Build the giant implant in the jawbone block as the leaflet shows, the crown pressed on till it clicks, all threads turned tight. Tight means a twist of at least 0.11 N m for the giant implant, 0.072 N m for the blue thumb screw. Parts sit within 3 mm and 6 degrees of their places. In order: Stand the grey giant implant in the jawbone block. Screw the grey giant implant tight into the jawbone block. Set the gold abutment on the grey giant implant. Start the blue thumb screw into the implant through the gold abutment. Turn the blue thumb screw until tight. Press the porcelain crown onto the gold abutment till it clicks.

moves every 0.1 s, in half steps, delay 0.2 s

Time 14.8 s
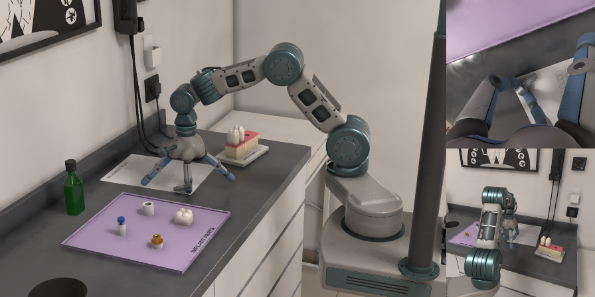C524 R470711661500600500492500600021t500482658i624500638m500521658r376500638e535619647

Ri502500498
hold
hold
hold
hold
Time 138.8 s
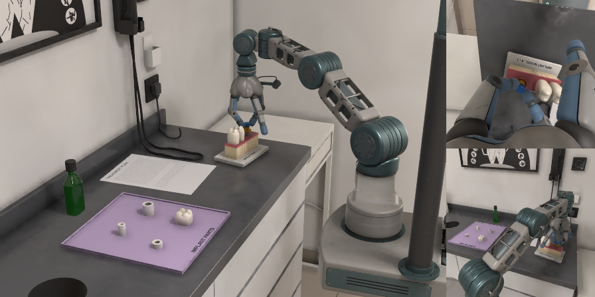C524 R514690730501600500403501475013t500484658i612500648m500516658r389500648e564634681

R499500501500610500500e486496479
R500500500500596500500
R500500503500594500500
R500500500500606500500
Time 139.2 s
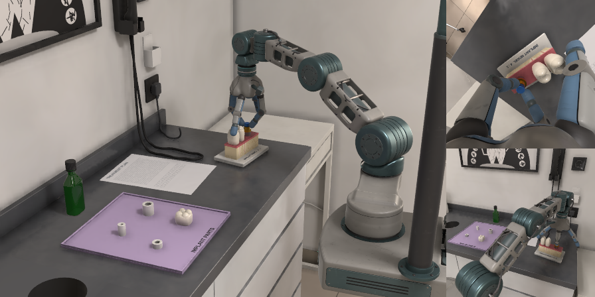C524 R513689730500600500416500555014t500484658i612500648m500516658r389500648e562634677

R500500500501618499500
R500502500501620499500
R500500500501620499500
R503500500501622499500
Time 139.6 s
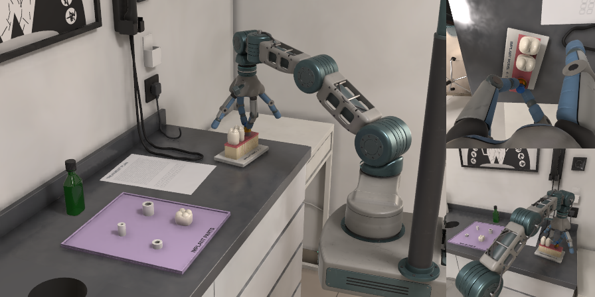C524 R513690730500600500481500598014t500483658i612500648m500516658r389500648e558634676

R500502500501622499500
R500500500501622499500
R500500500500622500500
R500500500500620500500
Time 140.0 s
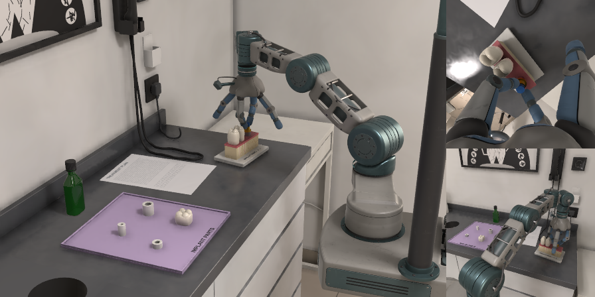C524 R514690730500600500564500577014t500483658i612500648m500516658r389500648e552633676

R501500499501620499500
R500500500501622499500e477498501
R500500500501622499500e493498499
R501500499500620500500e499498499
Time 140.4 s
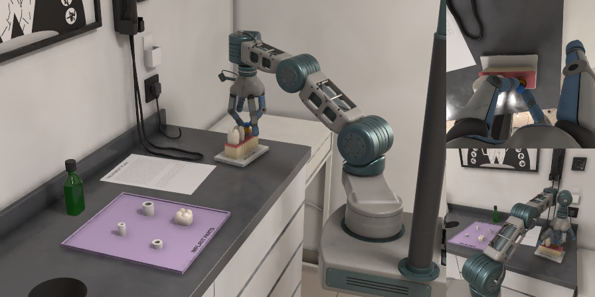C524 R514690730500600500600500498014t500484658i612500648m500516658r389500648e546634677

R500500500500622500500e497502500
R500500500500622500500e500498500
R500500500500604500500e500498500
R500500500500558500500
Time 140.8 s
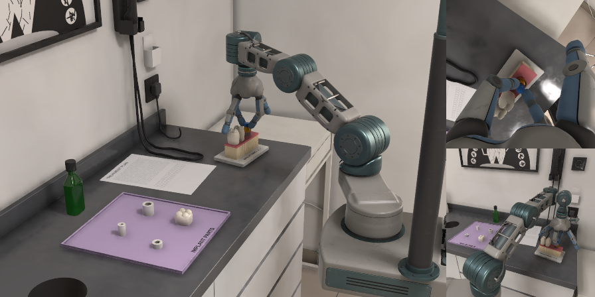C524 R514690730500600500561500421014t500484658i612500648m500516658r389500648e545634677

hold
hold
Rm500495497
R500500500500498500500t500502499m500498499
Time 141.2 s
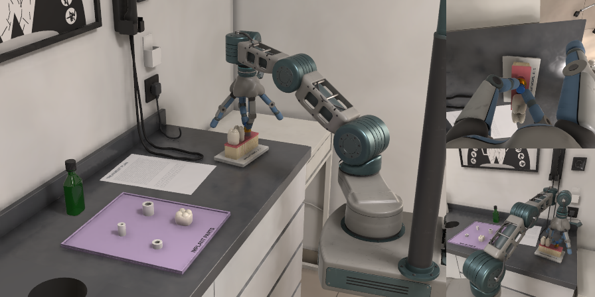C524 R514690730500600500529500404014t500484658i612500648m500516658r389500648e545634677

R500498500500496500500t500499500m500501500
R500494500500486500500t500497500m500503500
R500492500500448500500t500495500m500504500
R501490499500408500500t500495500i505500496m500505500r495500496
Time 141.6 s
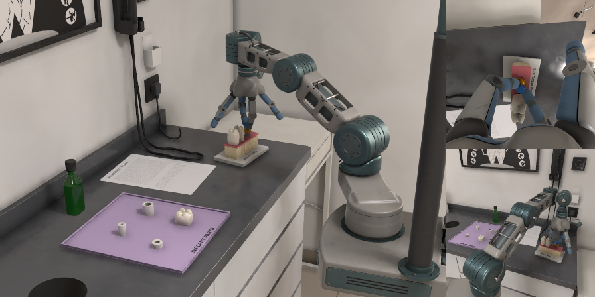C524 R514689730500600500533500406017t500482658i612500648m500518658r389500648e545633676

R501490499500388500500t500497500i508500494m500503500r492500494
R500492500500386500500i509500493r492500494e538490494
R500496500500386500500i508500494m500500499
R501498501499386501500r496500497
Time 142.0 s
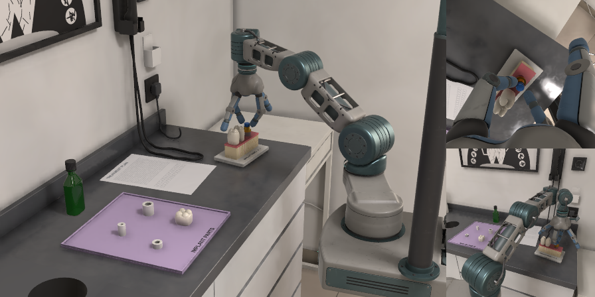C524 R514688730501600500588500453025t500478658i618500643m500522658r382500643e551631675

R499498501499386501500i503500497r496500497
R499498501499386501500r496500497
R500498500500386500500
R501498501500388500500
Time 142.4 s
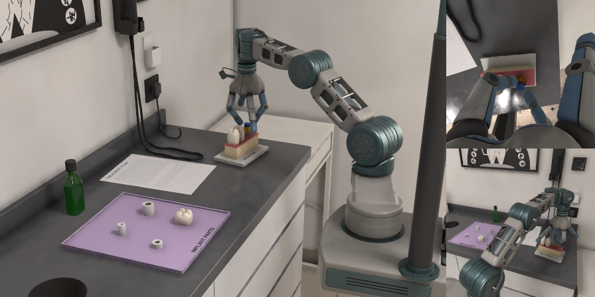C524 R513688730501600500594499535025t500478658i624500639m500522657r377500639e557630675

R500498503499402501500
R500498503499416501500
R500498500499420501500
R497498500500410500500e518520522
